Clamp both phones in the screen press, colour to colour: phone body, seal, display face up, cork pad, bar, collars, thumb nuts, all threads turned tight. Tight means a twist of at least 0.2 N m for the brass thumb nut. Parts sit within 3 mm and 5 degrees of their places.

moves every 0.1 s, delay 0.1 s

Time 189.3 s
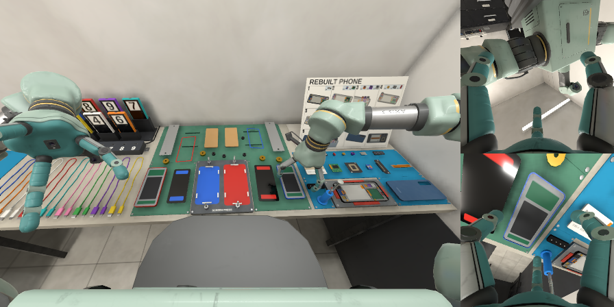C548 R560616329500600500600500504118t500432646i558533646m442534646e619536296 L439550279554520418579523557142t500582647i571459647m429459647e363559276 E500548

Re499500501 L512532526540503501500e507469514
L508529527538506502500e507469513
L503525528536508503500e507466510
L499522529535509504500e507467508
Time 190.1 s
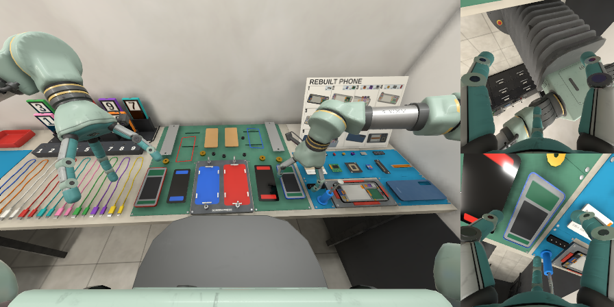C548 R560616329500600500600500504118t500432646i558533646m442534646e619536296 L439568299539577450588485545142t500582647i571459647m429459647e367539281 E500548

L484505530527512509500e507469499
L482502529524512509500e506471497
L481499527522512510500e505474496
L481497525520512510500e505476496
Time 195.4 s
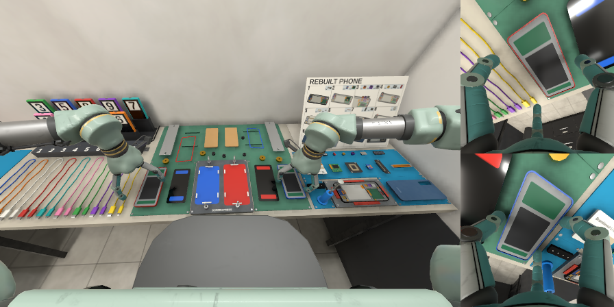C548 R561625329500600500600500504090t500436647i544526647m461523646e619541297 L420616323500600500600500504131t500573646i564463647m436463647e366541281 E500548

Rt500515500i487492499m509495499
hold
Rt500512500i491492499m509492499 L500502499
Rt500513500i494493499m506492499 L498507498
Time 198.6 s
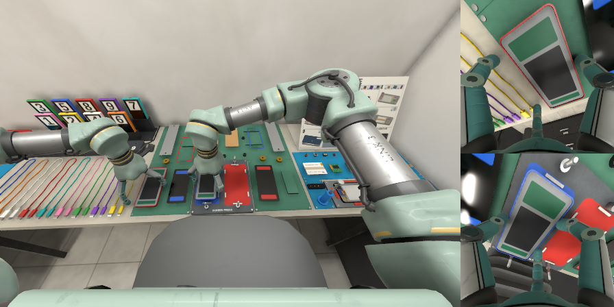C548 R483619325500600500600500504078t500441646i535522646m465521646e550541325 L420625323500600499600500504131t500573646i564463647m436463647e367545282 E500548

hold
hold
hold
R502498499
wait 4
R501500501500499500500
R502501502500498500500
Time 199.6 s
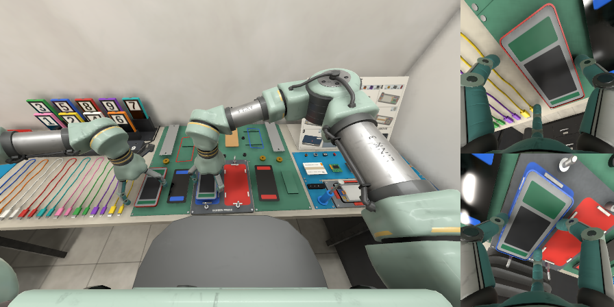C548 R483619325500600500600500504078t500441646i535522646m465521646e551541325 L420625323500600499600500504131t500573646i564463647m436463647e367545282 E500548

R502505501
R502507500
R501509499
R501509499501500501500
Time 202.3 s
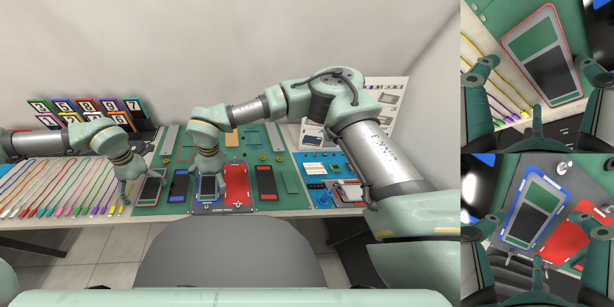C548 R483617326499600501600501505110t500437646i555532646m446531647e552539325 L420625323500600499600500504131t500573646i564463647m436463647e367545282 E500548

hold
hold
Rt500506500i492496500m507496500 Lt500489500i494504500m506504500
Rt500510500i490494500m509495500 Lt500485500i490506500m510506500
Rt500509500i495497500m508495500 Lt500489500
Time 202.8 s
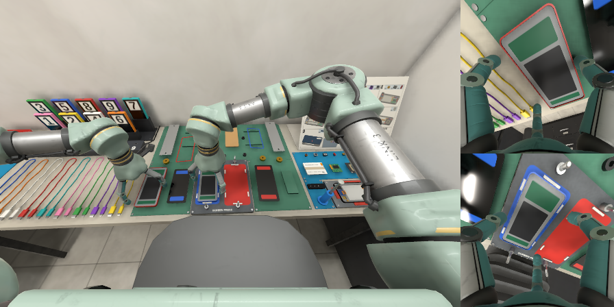C548 R483617326499600501600501505099t500442647i549529646m451529647e552539325 L420625323500600499600500504117t500565647i559466647m441466647e367545282 E500548

Rt500506500i496497500 Lt500506500i491505500m509505500
Rt500497500i496498500m503498500 Li490505500m510505500
Rt500500501i490494499m507496499 Li490505500m510505500
Rt500501500i499499500m501500500 Li490506500m510506500
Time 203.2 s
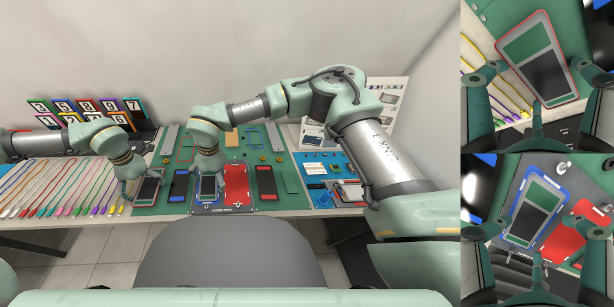C548 R483617326499600501600501505088t500445647i544525646m456525647e552539325 L420625323500600499600500504104t500570647i547472647m453472647e367545282 E500548

Rt500502500i499499500m501499500 Lt500496500i500501500m500501500
Rt500502499i504502500m497502500 Lt500488500i496503499m504503499
Rt500501500i502502500 Lt500491500i497502500m503502500
Lt500490500i496502500m504502500
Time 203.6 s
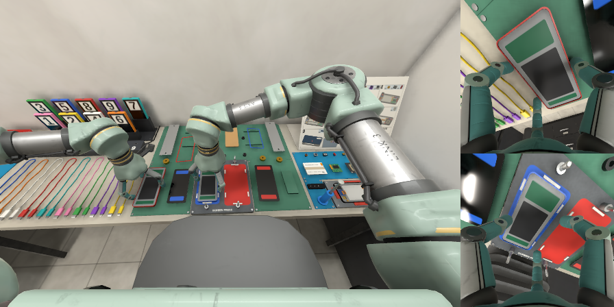C548 R483617326499600501600501505086t500448646i544525646m456525646e552539325 L420625323500600499600500504093t500564647i543475647m457475647e367545282 E500548

Lt500498500i496503500m499500500
Lt500498500m499500500
hold
Lt500492501i499502500m502502500
Lt500488500i494504499m507505499
Lt500485500i490507498m512507498
Li490509499m511508499
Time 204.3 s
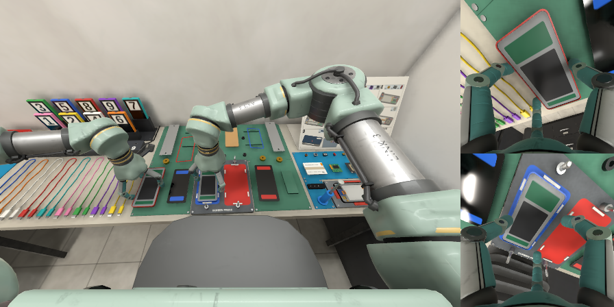C548 R483617326499600501600501505087t500448647i544526646m455526646e552539325 L420625323500600499600500504091t500561646i541473647m458474646e367545282 E500548

R502496501 Li491510499m509508499
R504491504 Lm506508499
R512486513
R522484524
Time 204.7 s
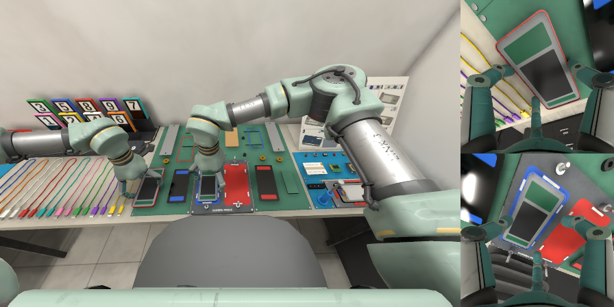C548 R484616327499600501600501505087t500448647i544526646m455526646e553538325 L420625323500600499600500504087t500561646i539474647m461474646e367545282 E500548

R532485536 L502495499i493510498m505508499
R539490544 L503489499
R543494549500501499500 L512484499
R544496551 L525482500i494511499
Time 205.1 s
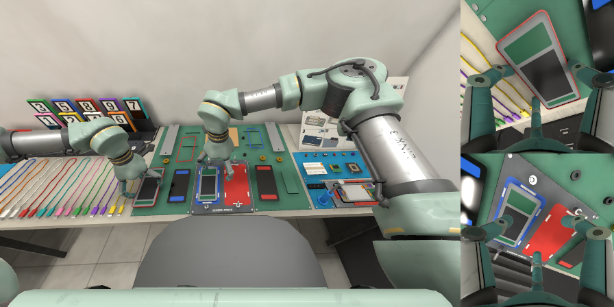C548 R493612338499600500600501505087t500448647i544526646m455526646e562535324 L420624323500600499600500504087t500561646i539474646m461474646e367544282 E500548

R544497551 L541483501
R544498551500500500500 L556486502
R545499551 L566489502
R545499551 L571492502i494511499m504508499
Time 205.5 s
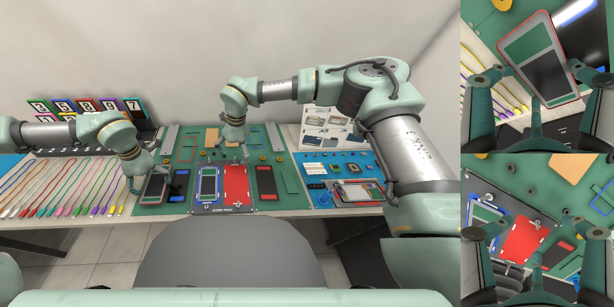C548 R507611355500600500600500505087t500448647i544526646m455526646e569536323 L433619324500600499600500504087t500561646i539474646m461474646e376542293 E500548

R545499550 L572494502e554496551
R544499550500501500500 L572494502
R543501549 L572494502
R541503547 L572494501
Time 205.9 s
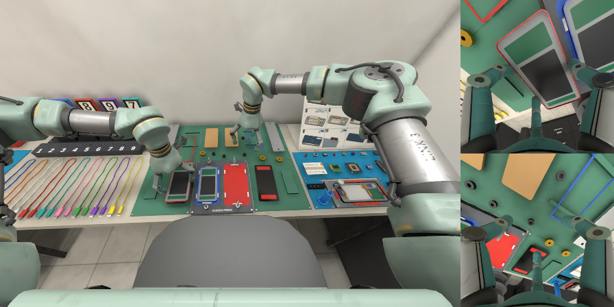C548 R521611371500600499600500504087t500448647i544526646m455526646e570538323 L455617325500600499600500504087t500561646i540474646m461474646e392540308 E500548

R536506540 L572494502i495511499m503508500
R527510530 L571494502
R517510518 L571495502
R508510508 L569498501
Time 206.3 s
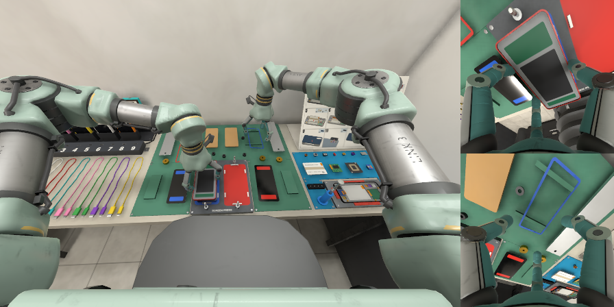C548 R531614384499600499600501504087t500448647i544526646m455526646e567543324 L478616326500600499600500504087t500561646i540475647m461475647e413540319 E500548

R504507502501500499500 L561502501
L548506501
R500502498 L531508500m502508499
L516509500
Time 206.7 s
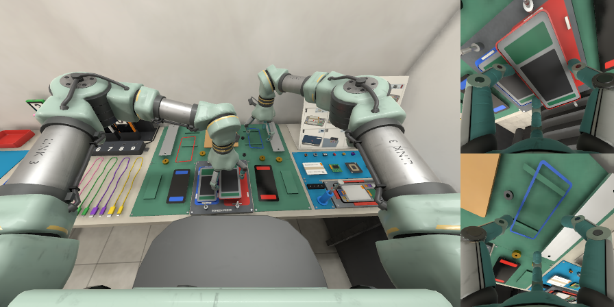C548 R535616384500600500600500503087t500448647i544526646m455526646e568543323 L498616325499600499600501503087t500561646i540475647m461475647e431542323 E500548

L505508499
L501505499
hold
L500500499
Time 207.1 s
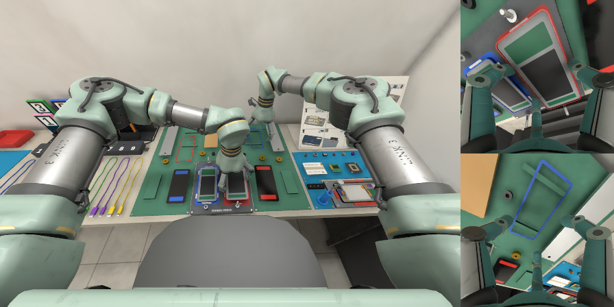C548 R533617385500600500600500504087t500448647i544526646m455526646e566544324 L499620327500600499600500504088t500562646i540475647m460475647e431544324 E500548

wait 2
Lm502509499
hold
R499498497 L498499499
hold
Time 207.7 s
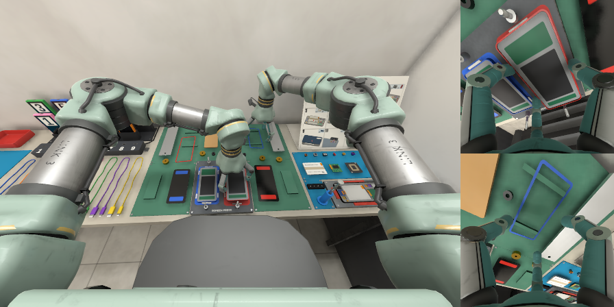C548 R533617385500600500600500504087t500448647i544526646m455526646e566544324 L499620327500600499600500504088t500562646i539475647m460475646e431544324 E500548

hold
R499499498
L500498499
hold
hold
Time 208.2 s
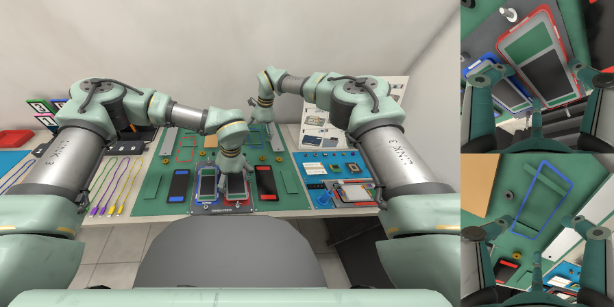C548 R532617385500600500600500504087t500448647i544526646m455526646e566544324 L499620327500600499600500504088t500562646i539475647m460475646e431545324 E500548

R501504500500500502500 L500501499
R502509502500500504500 L500504499
R503517502500500506500 L500506499500501500500
R502521501500500507500 L500505499
R501520499 L500504499
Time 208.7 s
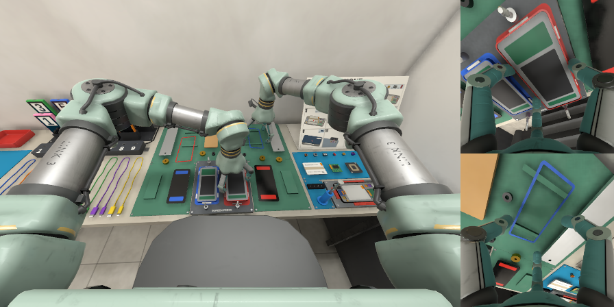C548 R533620386496600500600504504087t500448647i544526646m455526646e568548325 L499622327500600499600500504088t500562646i539475647m460475646e431546324 E500548

R501515498 L500503499
R500508498500500501500
hold
hold
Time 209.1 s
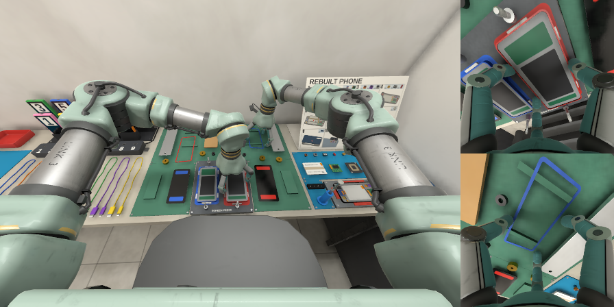C548 R533626386493600499600507504087t500448647i544526646m455526646e568551324 L499623327500600500600500503088t500562646i539475646m460476646e431546324 E500548

hold
Ri501500501 L499498499
L499495499
L499493499
L500492499500500500500
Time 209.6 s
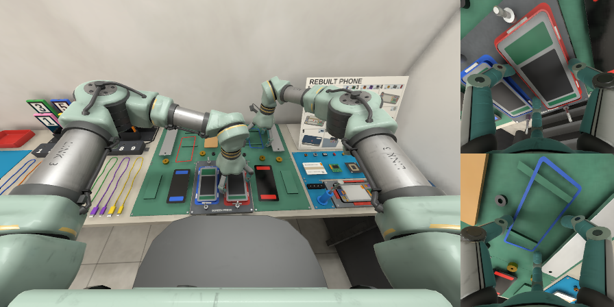C548 R533626386493600500600507504087t500448647i544526647m455526646e568551325 L499622327500600499600500503088t500562646i539475646m460476646e431546325 E500548

Ri502499500
L500496499
Ri503499500 L500497499
hold
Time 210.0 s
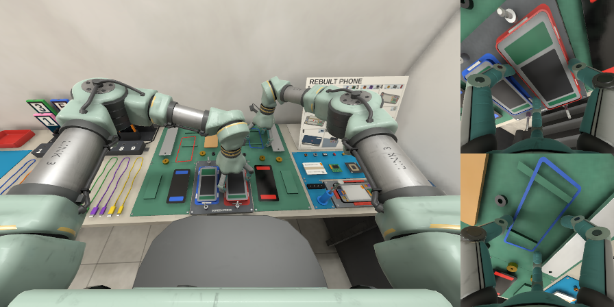C548 R533626386493600500600507504087t500448647i544526646m455526646e568551325 L499621327500600500600500503088t500562646i539475646m460476646e431545324 E500548

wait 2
L499501499
L499504499
Rm499500501 L499506499499500500500
Ri502500501 L500507499
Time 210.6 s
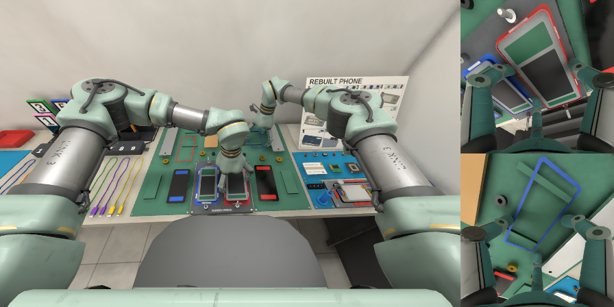C548 R533626386493600500600507504088t500448647i545526646m455526646e568551325 L499622327500600499600500503088t500562646i539475646m460476646e431545324 E500548

hold
hold
Ri501501500
hold
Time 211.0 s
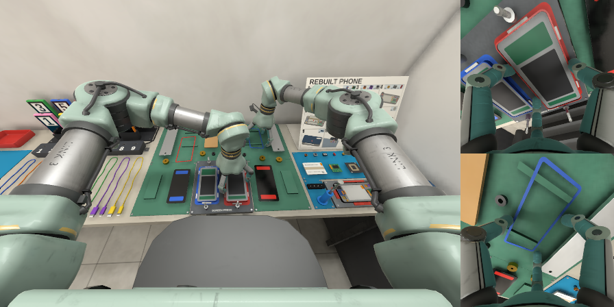C548 R533625386493600500600507504088t500448647i546526647m455526647e568551325 L499623327499600499600501503088t500562646i539475646m460476646e432546325 E500548

hold
L499498498
Rm499500500 L500495498
L500494498
Ri500501500 L500493499
L499494499
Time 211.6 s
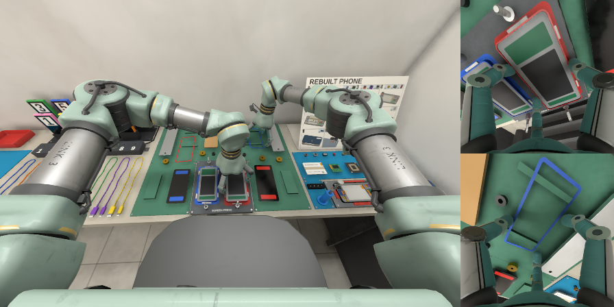C548 R533625386493600499600507504089t500448647i546526647m455526647e568551325 L499622327499600499600501503088t500562646i539475646m460476646e432545325 E500548

Rm500499499 L499495499
hold
hold
Ri500501500
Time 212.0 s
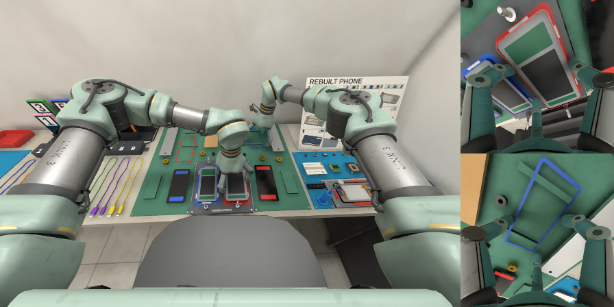C548 R533626386493600500600507504088t500448647i545526647m455525646e568551325 L499621327499600499600501503088t500562646i539475646m460476646e431545324 E500548

hold
Rm500501501
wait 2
L500502499
L501504500
Rm500501500 L501507500
L500506500
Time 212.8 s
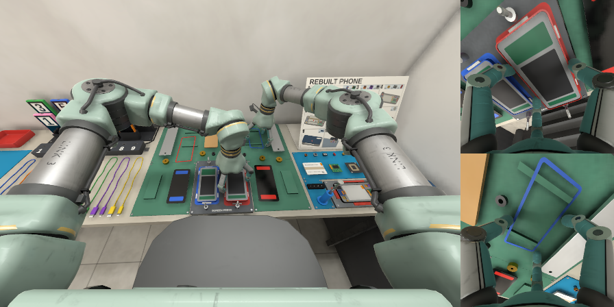C548 R533625386493600499600507504088t500448647i546526646m455526647e568551325 L499622327499600499600501503088t500562646i539475646m460476646e432546324 E500548

Ri499500500 L500504499
hold
L500502499500501500500
R500500498m499501500
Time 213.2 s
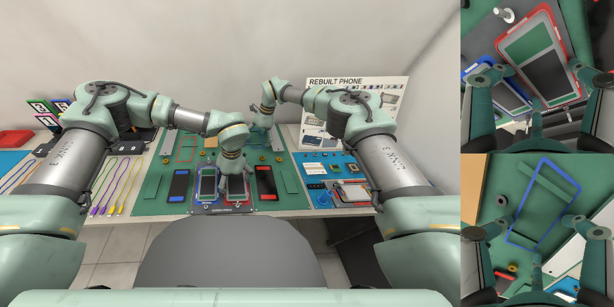C548 R533626386493600499600507504088t500448647i546526646m455526647e568551325 L499623327499600499600501503088t500562646i539475646m460476646e432546325 E500548

hold
hold
L499498498
L499495498
L499493499
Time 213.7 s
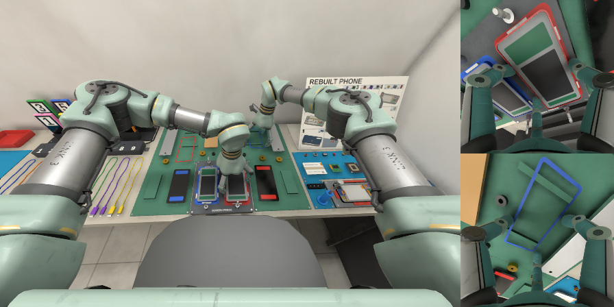C548 R533626387493600499600507504088t500448647i545526646m455526647e568551325 L499623327499600499600501502088t500562646i539475646m460476646e432546325 E500548

L500492499
Rm499501500 L500494499
Ri499499501
hold
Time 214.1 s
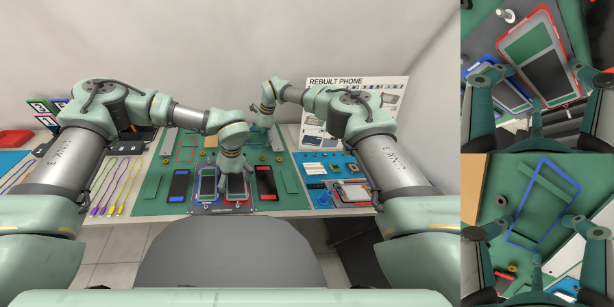C548 R533625386493600500600507504088t500448647i545526647m455526647e568551325 L499621327499600499600501502088t500562646i539475646m460476646e432545324 E500548

hold
L500501499
L499503499
Rm501500500 L499505499
L500505499
L500503499
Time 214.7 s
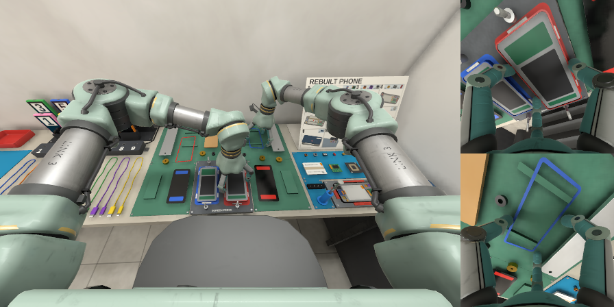C548 R533625386493600500600507504088t500448647i545526647m455526647e568551325 L499622327499600499600501502088t500562646i539475646m460476646e431546325 E500548

Ri499500500
hold
L500501499499500499500
hold
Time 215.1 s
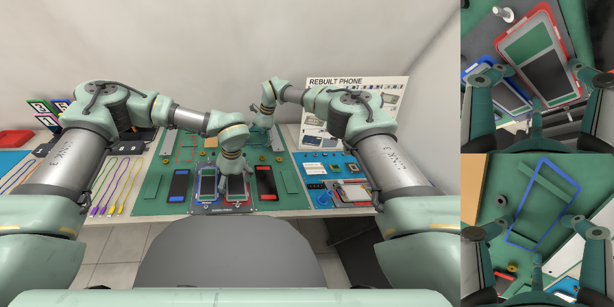C548 R533626387493600500600507504088t500448647i545526647m455527647e568551325 L499623327499600499600501502087t500562646i539475646m460476646e432546325 E500548

Rm500499500
L500499499
L500497499
L500494499
Ri499500500 L500493499
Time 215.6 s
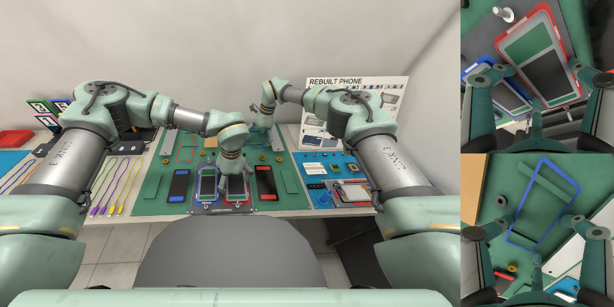C548 R533626387493600500600507504088t500448647i545526647m455526646e568551325 L499622327500600499600500502088t500562646i539475646m460476646e431546325 E500548

L499493499
hold
L499496499
L500497499
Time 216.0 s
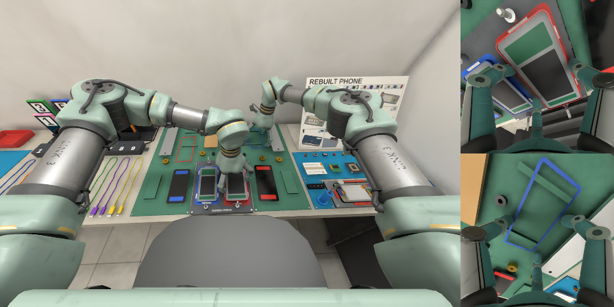C548 R533626386493600500600507504088t500448647i545526647m455526646e568551325 L499621327500600498600500502088t500562646i539475646m460476646e431545324 E500548

hold
hold
L500501499
L500504499501500501500
L500506499
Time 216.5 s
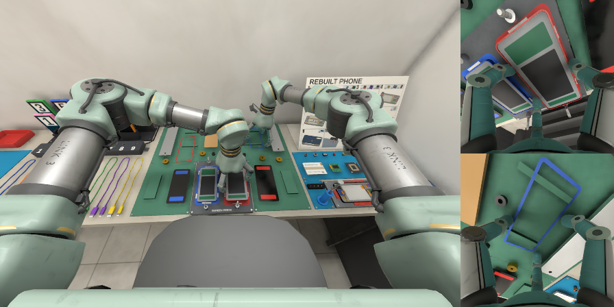C548 R533626386493600500600507504088t500448647i545526647m455526646e568551324 L499621327500600498600500502088t500562646i539475646m460476646e431545324 E500548

L500506499
L500504499
hold
hold
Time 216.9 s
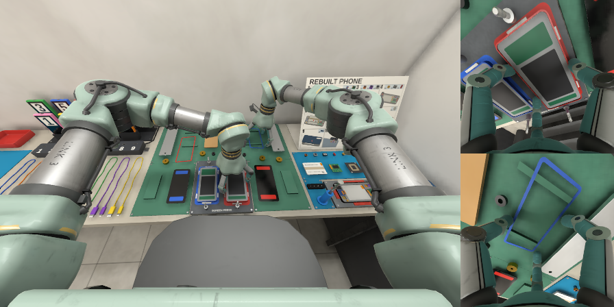C548 R533626386493600500600507504088t500448647i545526647m455526646e568551325 L499623327499600499600501502087t500562646i539475646m460476646e432546325 E500548

L499498499
L499495499
Ri500500499m501500501 L499493499
L500492499
hold
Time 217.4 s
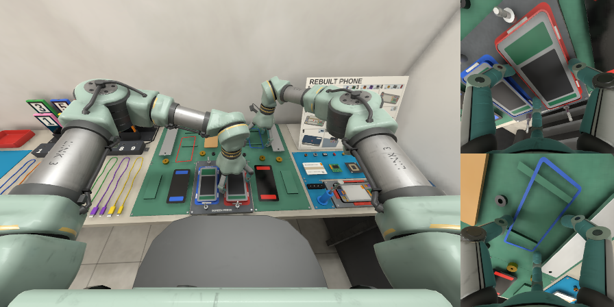C548 R533626386493600499600507504088t500448647i545526646m455526647e568551325 L499622327499600499600501502088t500562646i539475646m460476646e432545324 E500548

Ri500500501 L500495499
hold
hold
Rm499500500
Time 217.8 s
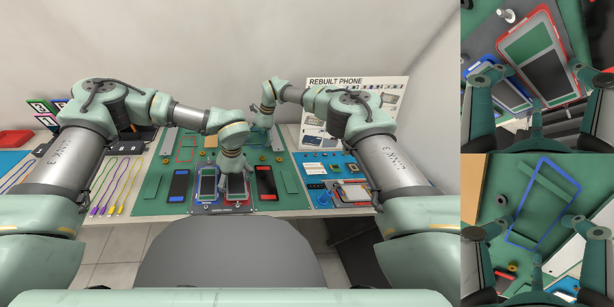C548 R533625386493600499600507504088t500448647i545526647m456526647e568551325 L499621327499600499600501502088t500562646i539475646m460476646e432544324 E500548

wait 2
L499501499500500501500
Ri501500500 L499504498499500503500
L499506498499500504500
L500506498
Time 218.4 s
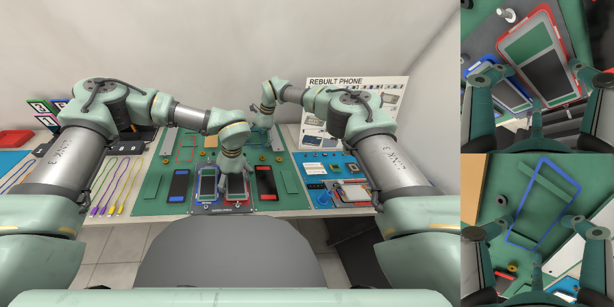C548 R533625386493600499600507504088t500448647i545526647m455526647e568551325 L499622327497600498600503502088t500562646i539475646m460476646e433545325 E500548

L500504499
L501502499
Rm499500499
hold
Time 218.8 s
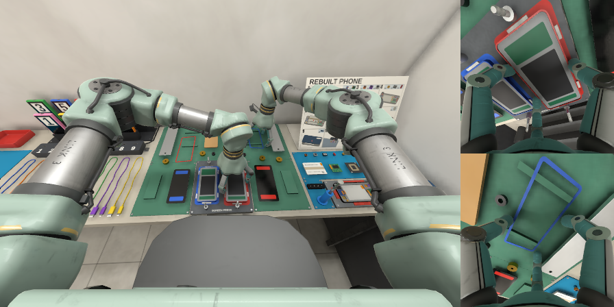C548 R533626386493600499600507504088t500448647i545526647m455526647e568551325 L499623327495600499600505503088t500562646i539474646m460476646e434545325 E500548

hold
L501500499500500500500
Rm500500501 L501500499500500501500
hold
L501500499499501502500
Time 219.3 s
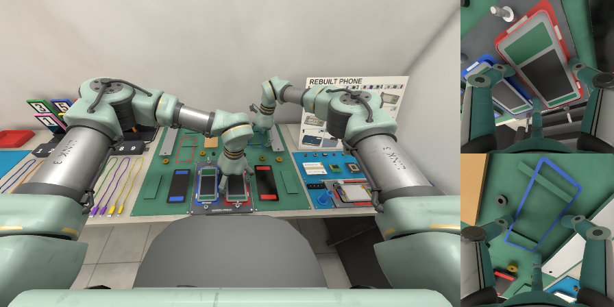C548 R533626386493600500600507504088t500448647i545526646m454526646e568551325 L499623327494600499600506503088t500562646i539474646m460476646e435545325 E500548

hold
hold
Ri501499500
Li497511499
